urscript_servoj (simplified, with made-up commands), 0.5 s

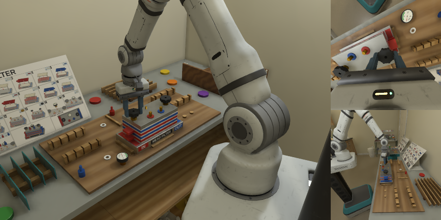R joints 29 35 112 0 33 -167, 494 -239 154, 0 0 -100, 67 74 0, 44. Torso joints 589. Base. Camera 55 580 703, 31 -81 -50, -93 -36 1
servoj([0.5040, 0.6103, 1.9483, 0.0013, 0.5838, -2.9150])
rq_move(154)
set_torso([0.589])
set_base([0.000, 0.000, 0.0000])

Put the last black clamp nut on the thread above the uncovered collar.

servoj([0.5074, 0.6133, 1.9466, 0.0040, 0.5819, -2.0873])
rq_move(177)
